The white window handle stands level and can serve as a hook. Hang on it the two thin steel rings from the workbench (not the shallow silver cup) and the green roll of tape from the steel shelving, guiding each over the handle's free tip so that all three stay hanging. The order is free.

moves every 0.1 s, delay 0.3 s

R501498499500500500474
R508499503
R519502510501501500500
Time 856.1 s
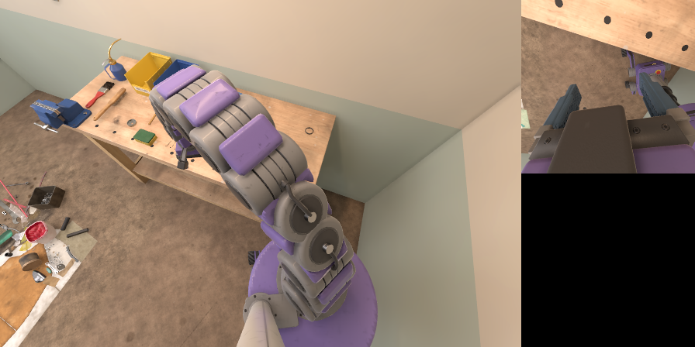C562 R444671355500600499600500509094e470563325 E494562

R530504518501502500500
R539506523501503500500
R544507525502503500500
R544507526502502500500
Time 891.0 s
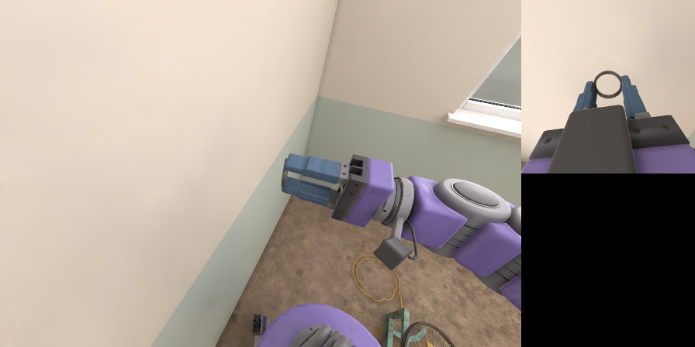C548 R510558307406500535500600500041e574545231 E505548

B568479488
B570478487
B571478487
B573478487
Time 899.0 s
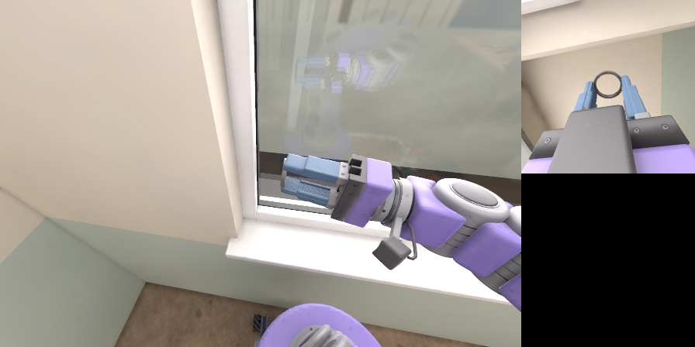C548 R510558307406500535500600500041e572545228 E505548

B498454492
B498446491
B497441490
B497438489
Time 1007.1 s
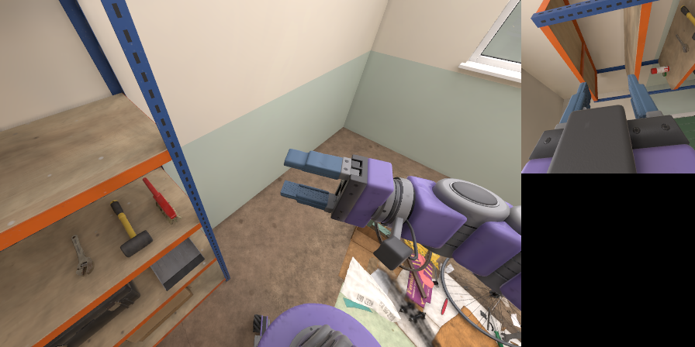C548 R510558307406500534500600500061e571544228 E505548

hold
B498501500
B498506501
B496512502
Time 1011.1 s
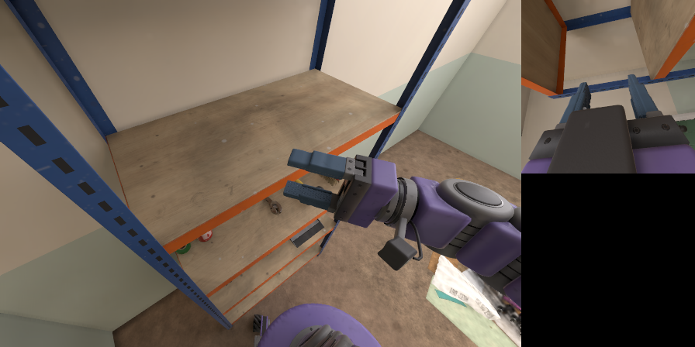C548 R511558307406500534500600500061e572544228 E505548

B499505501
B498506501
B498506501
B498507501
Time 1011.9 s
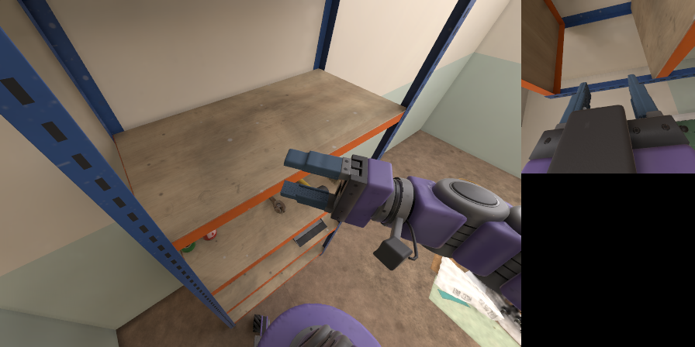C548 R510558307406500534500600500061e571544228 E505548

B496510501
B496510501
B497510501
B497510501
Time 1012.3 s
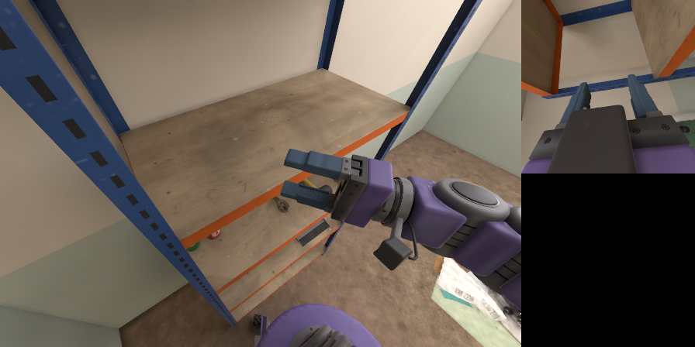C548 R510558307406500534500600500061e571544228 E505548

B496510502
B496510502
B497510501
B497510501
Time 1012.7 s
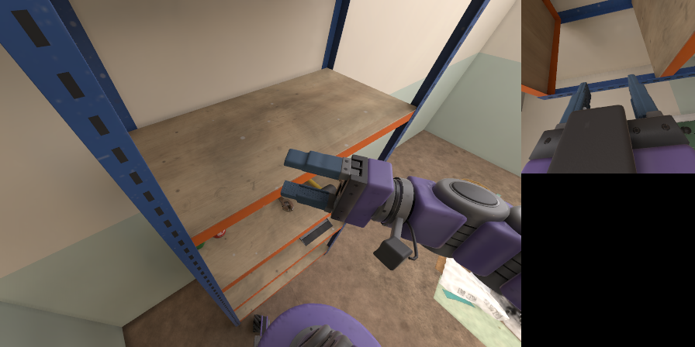C548 R510558307406500534500600500061e571544228 E505548

B497510501
B497509501
B497508501
B497508502
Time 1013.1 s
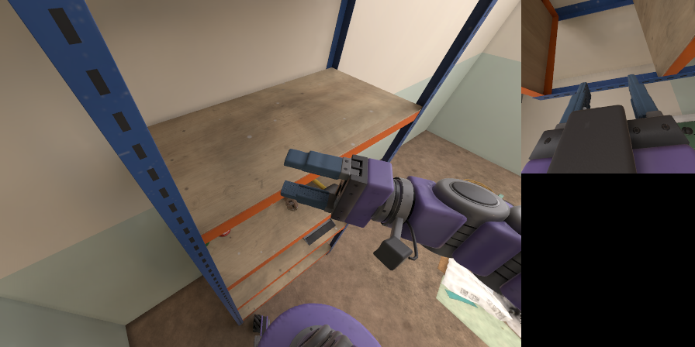C548 R510558307406500534500600500061e571544228 E505548

B497508501
B497507501
B498507501
B498506501
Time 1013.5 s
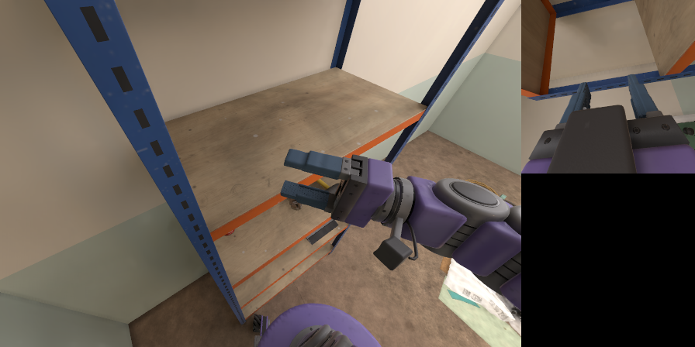C548 R510558307406500534500600500061e571544228 E505548

B498505501
B499504500
B499503500
hold
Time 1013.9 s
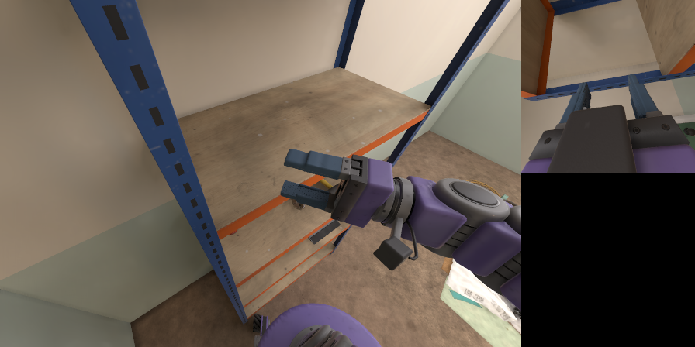C548 R510558307406500534500600500061e571544228 E505548

B500501500
B500501500
hold
hold
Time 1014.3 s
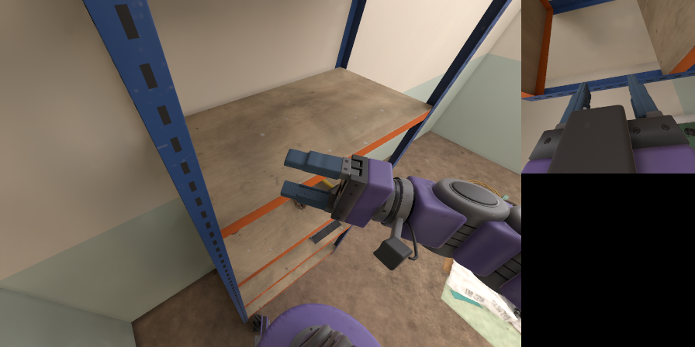C548 R510558307406500534500600500061e571544228 E505548

hold
hold
hold
hold
hold
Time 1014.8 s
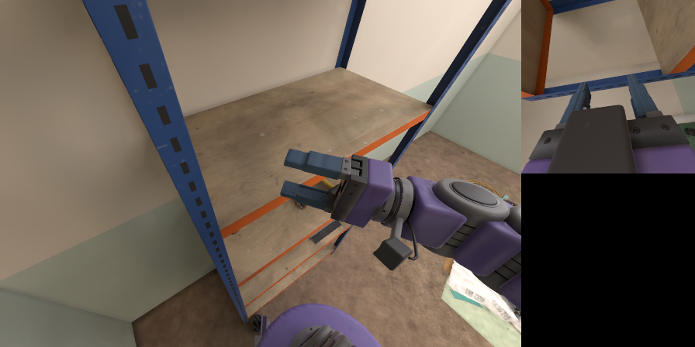C548 R510558307406500534500600500061e571544228 E505548

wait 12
B497500501
B485501502
B470503504
B457504507
B451504508
B453503507
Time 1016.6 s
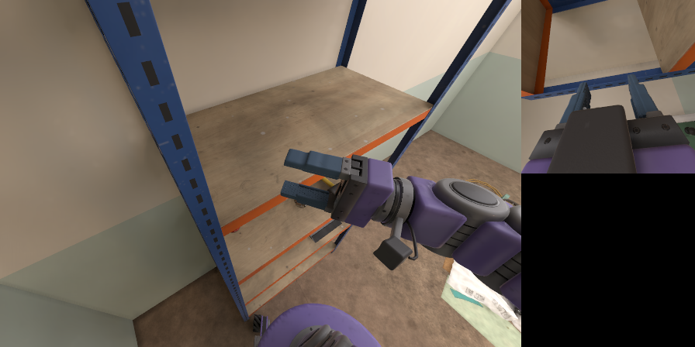C549 R510558306406500534500600500061e570544227 E505548

B462502506
B477501504
B490503502
B492509502
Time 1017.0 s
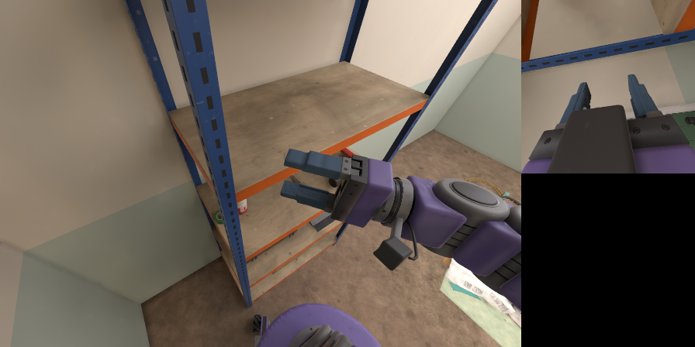C548 R510558307406500534500600500061e572544231 E505548

B486518503
B477527505
B469536507
B463542508
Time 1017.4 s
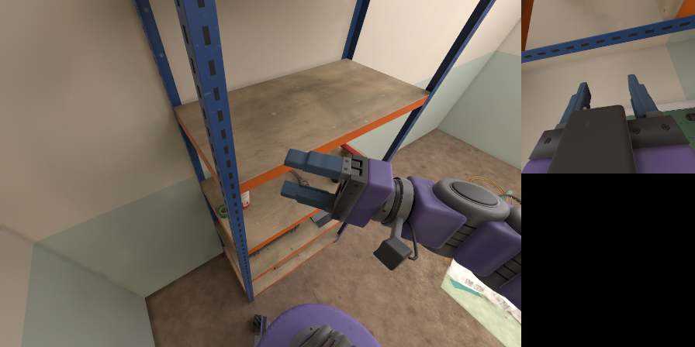C548 R509558307406499534499600500061e568544228 E505548

B460545508
B459546509
B459545509
B461542509
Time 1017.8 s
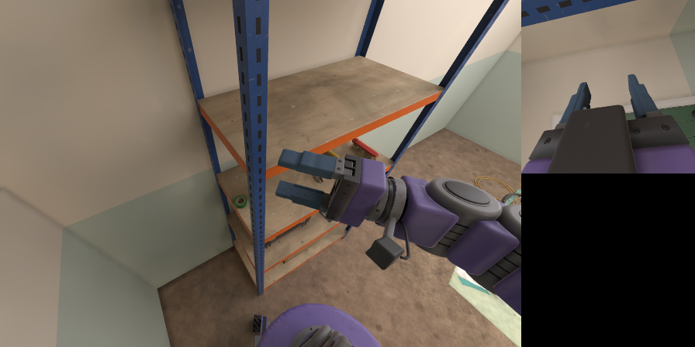C548 R507558307406500534500600500061e571544230 E505548

B466537507
B473530506
B481521504
B490511502
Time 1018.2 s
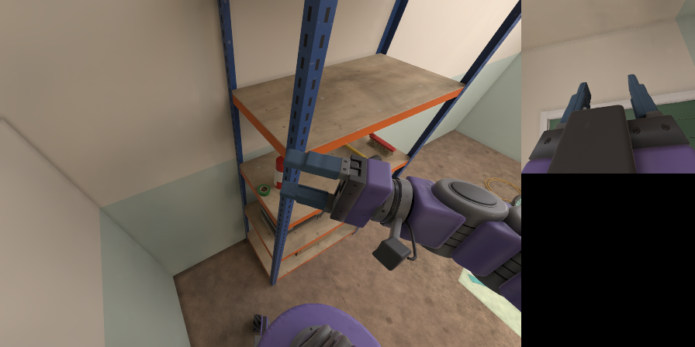C548 R510558307406500535500600500061e572544228 E505548

hold
hold
hold
hold
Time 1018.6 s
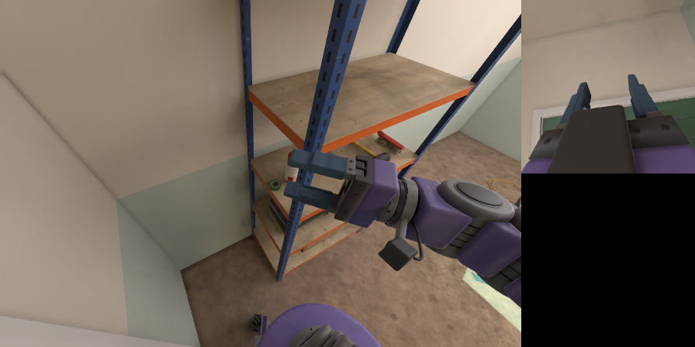C548 R512557307406500535500600500061e575544228 E505548

hold
hold
hold
hold
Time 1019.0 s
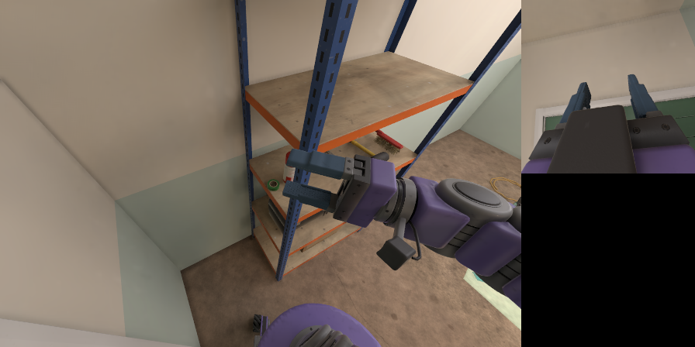C548 R510558307406500534500600500061e571544228 E505548

hold
R494503511499503496515
R488508524498505493500
R483511533497507490500e486479522
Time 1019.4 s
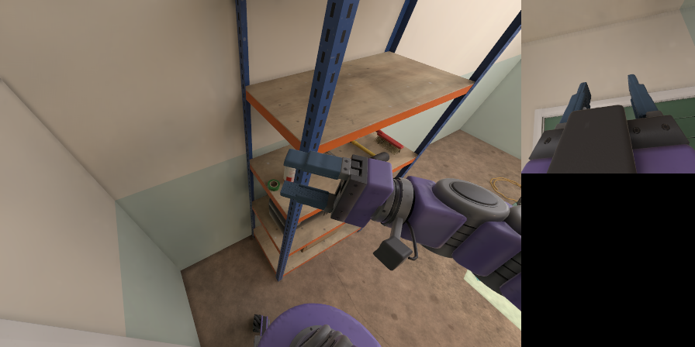C548 R510558307406500534500600500061e571544228 E505548

R482513539496509488500e470469525
R480513539496510488500e465470525
R481513537497510488500e472479523
R482513535497509489500e478485522
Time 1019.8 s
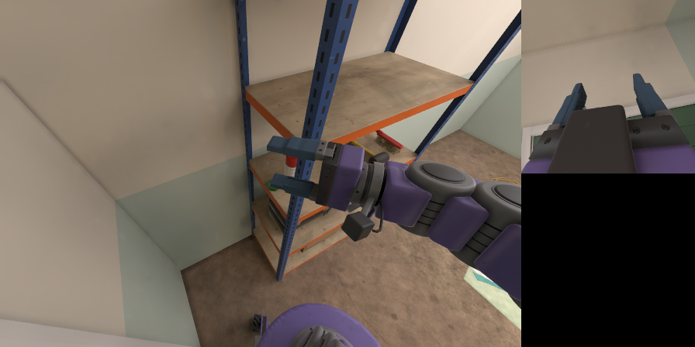C548 R503563320410514542513599495076e565536237 E505548

R482512536497509489500e477487523
R482512538497510488500e473487524
R482514540497511487500
R482518541496512486500
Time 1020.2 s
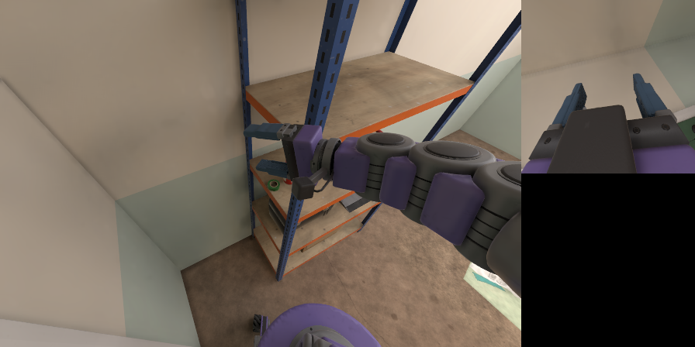C548 R496568334418529550527596488076e558529246 E505548

R483521541496512486500
R484524540497512486500
R487529535496511486500
R491532534496511485500
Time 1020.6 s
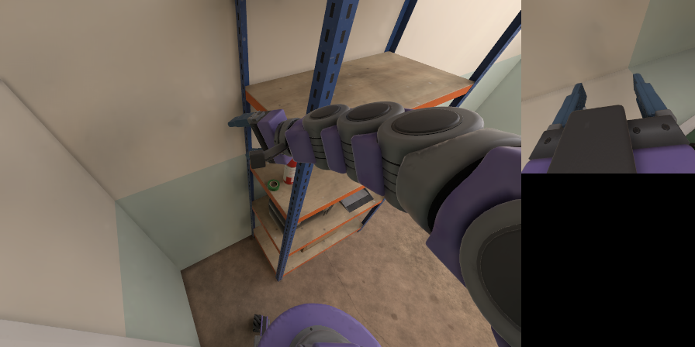C548 R488577354437550559545586475076e537523262 E505548

R494537532497511485500e448517526
R498541529497511486500e459519527
R502543525497511487500e460523526
R505546522496511487500e457530524
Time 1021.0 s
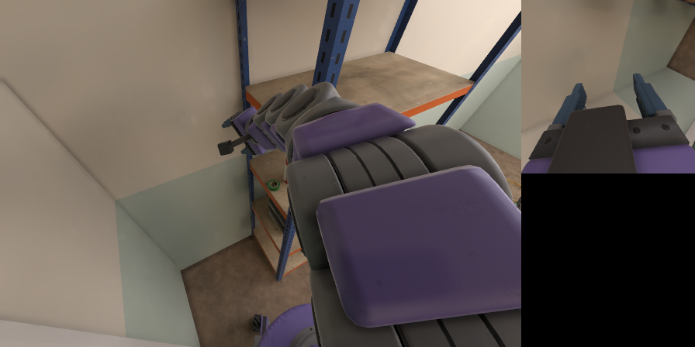C548 R484592370460566563557572461076e514528275 E505548

R508548518496510487500e458535522
R510550516497509487500
R510549515497509487500
R511549514497509488500
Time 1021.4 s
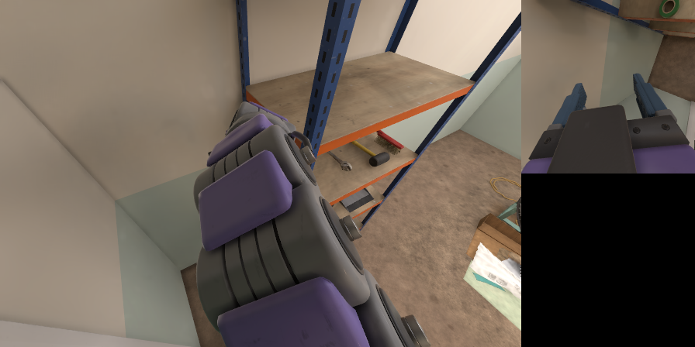C548 R485609379481575563563559449076e501536283 E505548

R511550514496509488500e476545524
R511550514496509488500e483542528
R511550514496509488500
R511548513497508488500
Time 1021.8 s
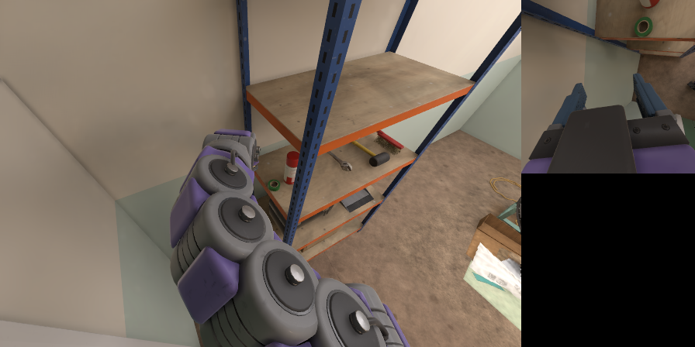C548 R490634387507581559565541436076e484559295 E505548

R511548512497508489500
R510544512496508490500
R509539511497507491500
R508533510498506492500
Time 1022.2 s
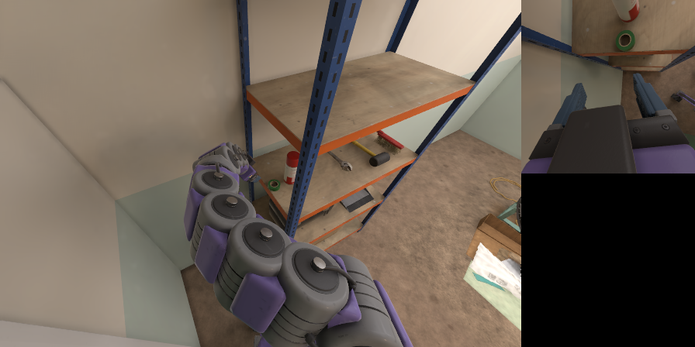C548 R494655393529580552562525426076e481577308 E505548

R507530509498505493500e509527536
R508529509498505493500e507528536
R506529509498505493500e503529534
R507528509498506493500e501531534
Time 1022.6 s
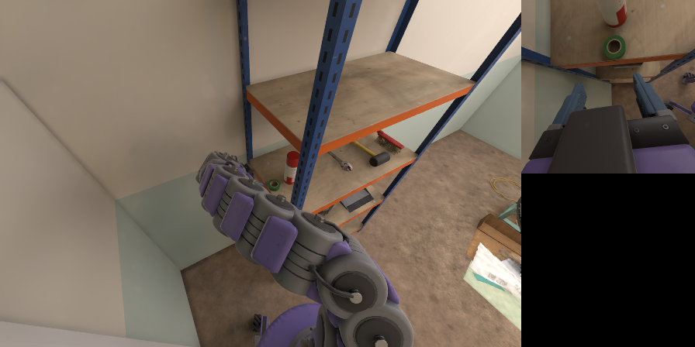C548 R497672398545578544557514419076e484589323 E505548

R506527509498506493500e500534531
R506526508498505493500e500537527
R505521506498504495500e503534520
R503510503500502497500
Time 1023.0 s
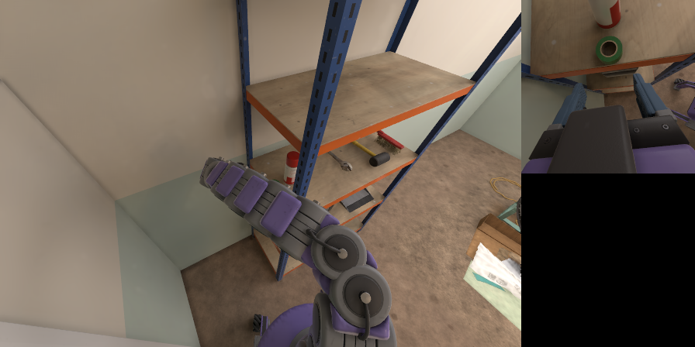C548 R499683402556574538551505414076e485598333 E505548

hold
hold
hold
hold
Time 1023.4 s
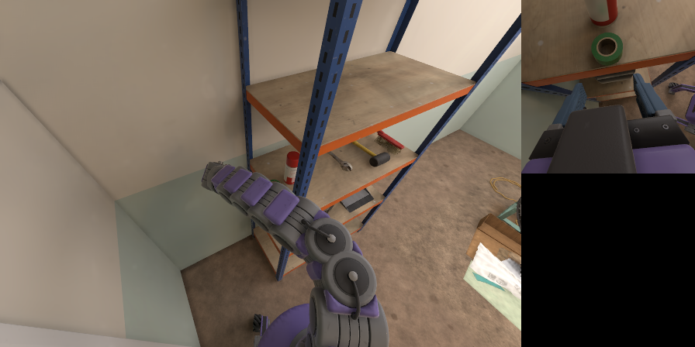C549 R501692404563570533547500412076e486611342 E505548

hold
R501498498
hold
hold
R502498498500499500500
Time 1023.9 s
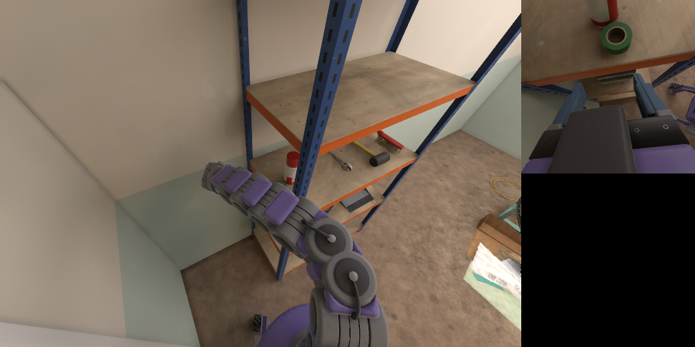C549 R501691404563570534547500412076e486611342 E505548

R509500499500496500500
R518503499500492500500
R526506499500489501500
R531507499500486501500
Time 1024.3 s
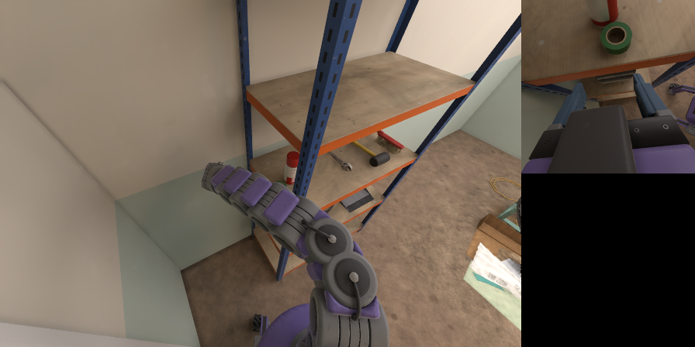C549 R502692404562570535550500413076e486610341 E505548

R534506500500485500500e507491492
R534507502500487500500e510495496
R529506509499491501500
R527505516499495500500
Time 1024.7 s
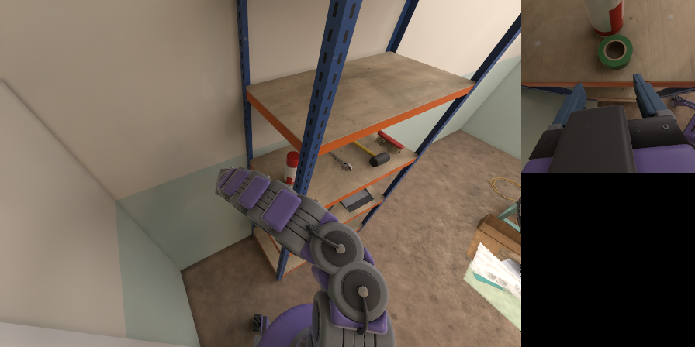C548 R515695404554570547566500425076e489605336 E505548

R522504516500498500500
R515502512
R507499507
R502498502
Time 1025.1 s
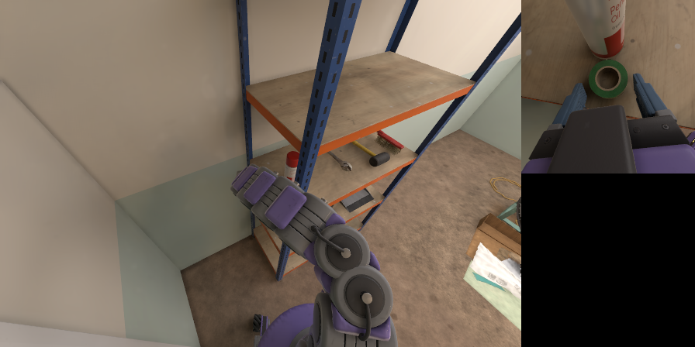C549 R526698410549571550572499431076e498606340 E505548

hold
hold
R501498499500500500460
R501498499500500500460
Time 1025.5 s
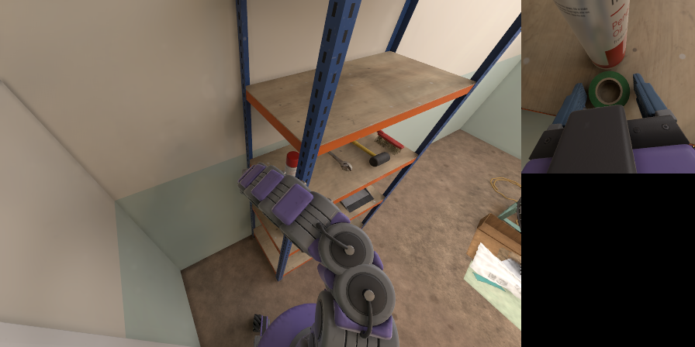C549 R528699412549571551572500431076e500607341 E505548

R500498499500500500460
R500499499500500501460
R501499499500500501490
R501499499500500500490
R501499499500500500490
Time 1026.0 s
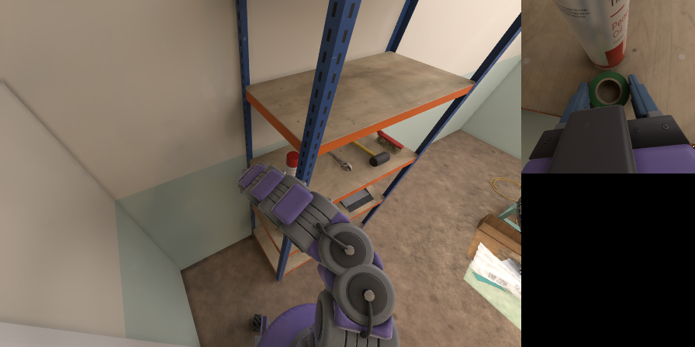C549 R528698412549571551572500431060e500607341 E505548

hold
hold
hold
hold
R494490491
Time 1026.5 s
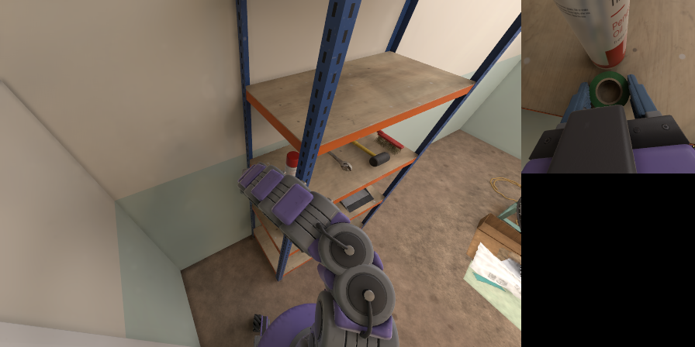C548 R528698412549571551572500431059e500607341 E505548

R485481482
R476473473
R472470468
R470466467500499501500
R472462468500498504500
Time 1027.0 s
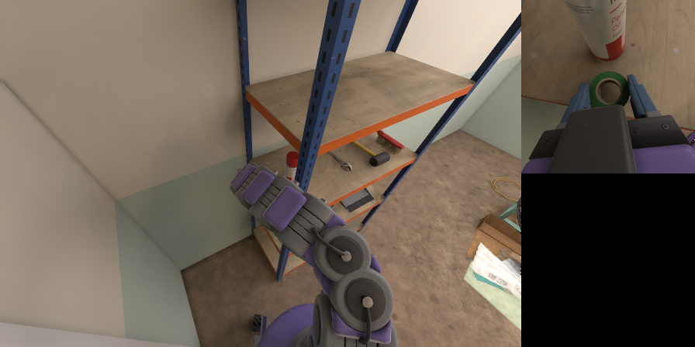C549 R522692405548571551573501431059e491601334 E505548

R476457473501497506500
R478453478501496509500
R483451481501495511500
R485448485501493513500
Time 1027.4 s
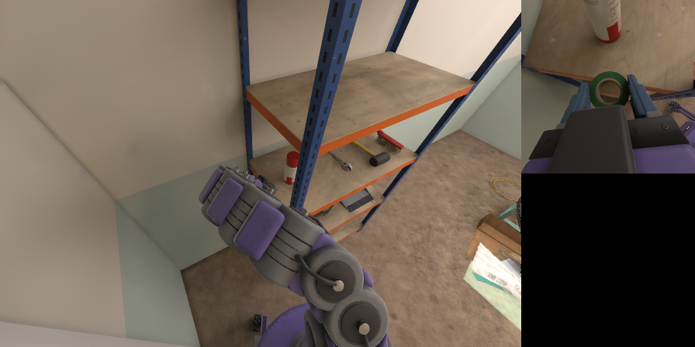C548 R509676393541573554575506434059e480585319 E505548

R486446487502492514500
R486446487502492514500
R486446486502492514500
R486445487502492515500
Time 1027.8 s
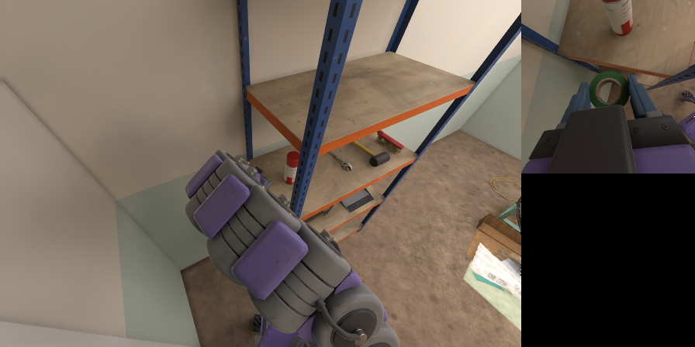C548 R502655387521577560579523443059e488562308 E505548

R486445487502492515500e555458484
R486446487501492514500e557465485
R486445487502492514500
R486444486502491515500
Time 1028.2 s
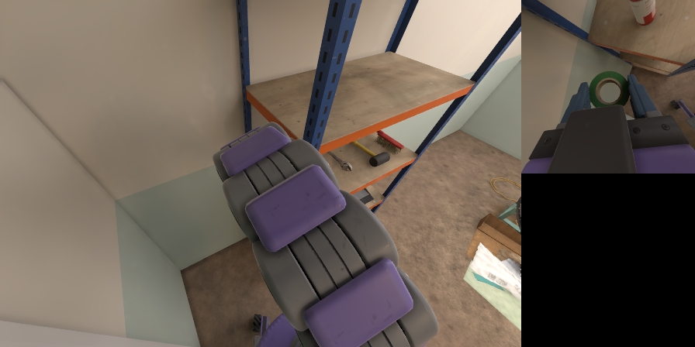C548 R495632381498577564578541453059e507542299 E505548

R486445485502491515500
R487446486502491515500
R488446484502491515500
R490446480502491515500
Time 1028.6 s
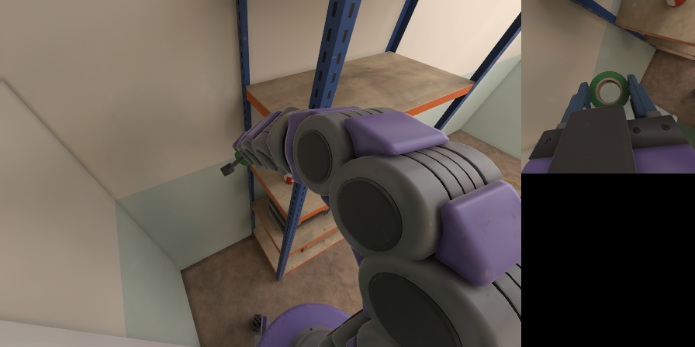C548 R487609376473572564572559464059e530532291 E505548

R496449474503491516500
R502456468503490517500e558516484
R511465461502490517500e562526480
R518473456501490516500
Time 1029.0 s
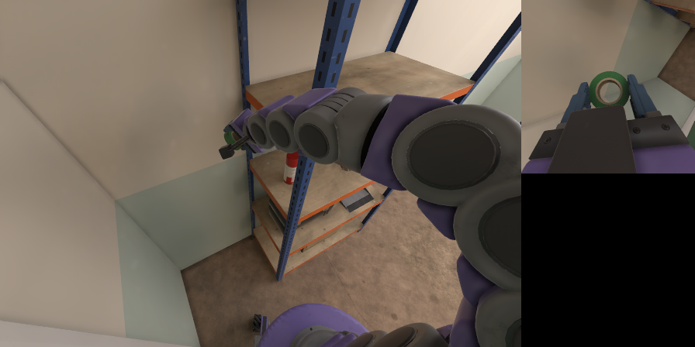C548 R483587368450561562561575475059e551531284 E505548

R520479454501491515500
R519483456502491513500e541535469
R517486460502492512500e528525467
R514487464501492510500e517514464
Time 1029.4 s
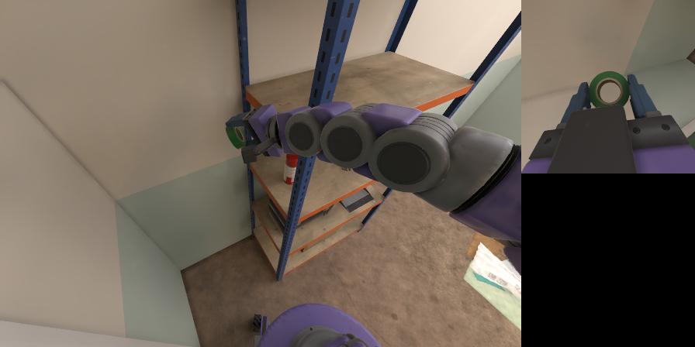C548 R487575353432546557546587484059e569539276 E505548

R514487466501493509500e509505462
R513488467501493509500e504502463
R513487468501493510500e501502464
R514487469502494510500e499502466
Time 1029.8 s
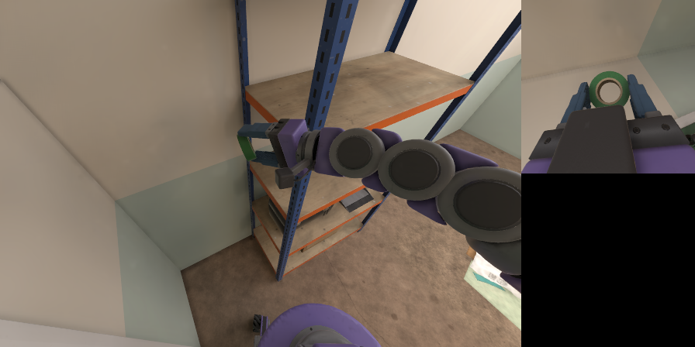C548 R495569336419530550530595492059e582550256 E505548

R514487469502494509500e496502466
R513487467501493509500e495501470
R515486467501493510500e494502471
R515487468502493509500e494502475
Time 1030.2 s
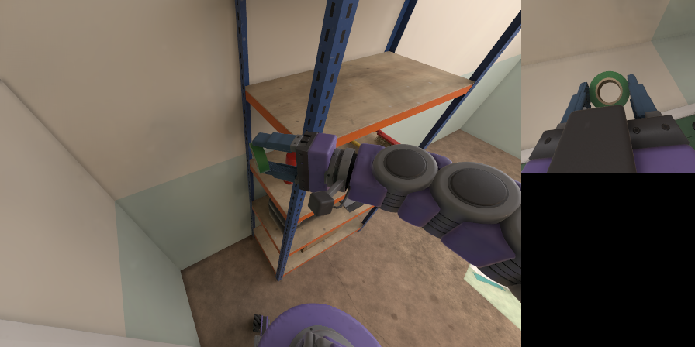C548 R501564323412517545517598496059e581552240 E505548

R514488470502493508500e494501479
R511490475501494507500e495499485
R506494486501496505500e498499494
Re501501500
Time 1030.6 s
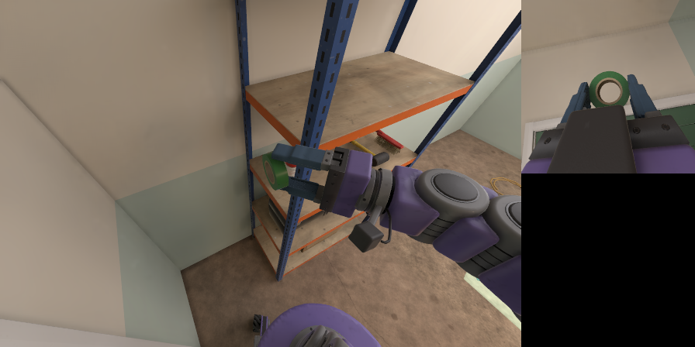C548 R507559311408505539505600499059e579553230 E505548

hold
hold
hold
R500499499
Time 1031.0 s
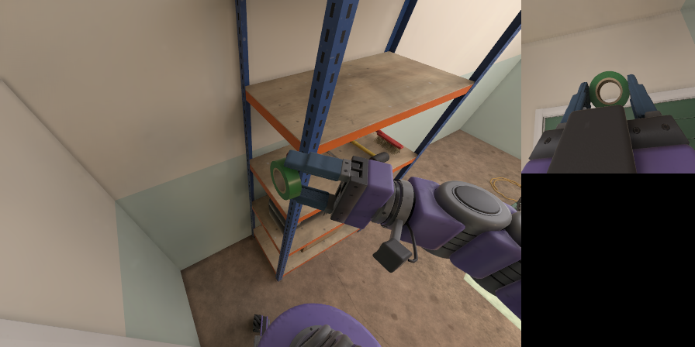C548 R510558306406499535499600500059e577553226 E505548

R500500500
hold
R499500500
hold
hold
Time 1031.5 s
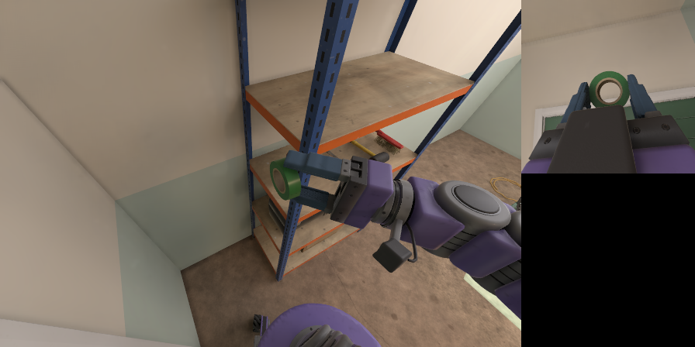C548 R510558306406499535499600500059e577553226 E505548

hold
B500499500
B502496499
B504491499
B505485498
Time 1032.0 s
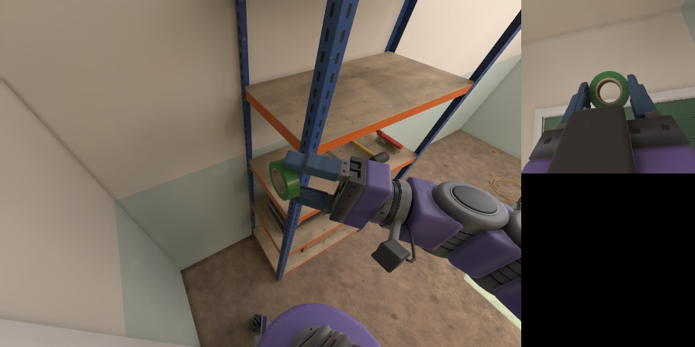C548 R509558306406499535499600500059e577553226 E505548

B507480497
B509475497
B511471497
B512467496
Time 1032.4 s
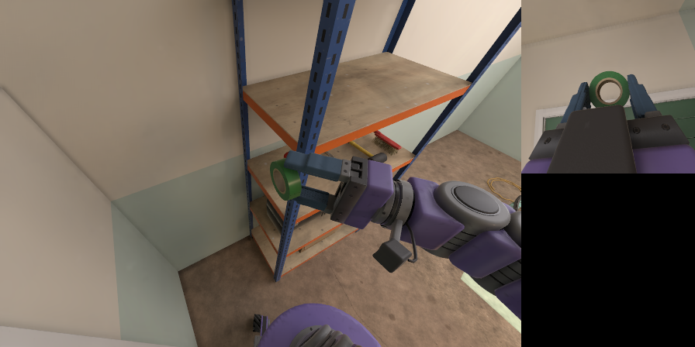C548 R510558306406499535500600500059e580553226 E505548

B513463495
B515459494
B517455494
B518451494
